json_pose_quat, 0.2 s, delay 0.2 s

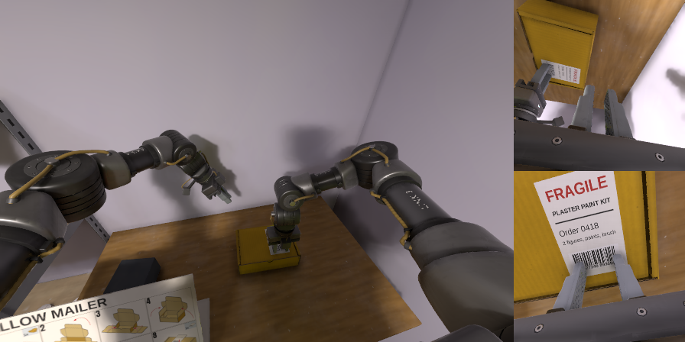R 476 -210 921, 4 -1 -100, -10 -99 0, 36. L 641 -42 1076, -5 -50 -87, 100 -10 0, 15. Base. Camera 139 -23 1544, 79 -22 -57, -26 -97 0
{"right": {"position": [0.476, -0.210, 0.921], "rotation": [0.002, 0.999, -0.051, 0.018], "gripper": 0.036}, "left": {"position": [0.641, -0.042, 1.076], "rotation": [0.173, 0.716, 0.648, -0.192], "gripper": 0.015}, "base": [0.000, 0.000, 0.000]}

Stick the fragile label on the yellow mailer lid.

{"right": {"position": [0.479, -0.229, 0.958], "rotation": [0.002, 0.999, -0.051, 0.017], "gripper": 0.070}, "left": {"position": [0.642, -0.042, 1.075], "gripper": 0.055}}
